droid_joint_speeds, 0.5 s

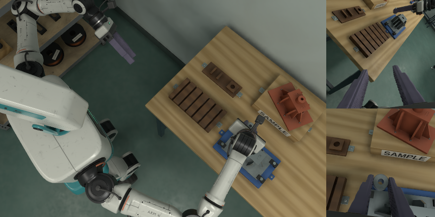R joints 90 61 -80 85 -99 67 15, 634 -377 129, 54 10 -84, 18 -98 0, 31. L joints 71 71 -50 123 119 -63 31, 400 121 225, 19 -78 -60, -42 -62 66, 53. Torso joints 348. Base. Camera 225 -338 1155, 16 22 -96, 81 -59 0

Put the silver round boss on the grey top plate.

[-0.04, 0.41, 0.10, 0.03, 0.21, 0.03, -0.40, 1.00, 0.00, 0.00, 0.00, 0.00, 0.00, 0.00, 0.00, 0.59, 0.000, 0.000, 0.000, 0.000]
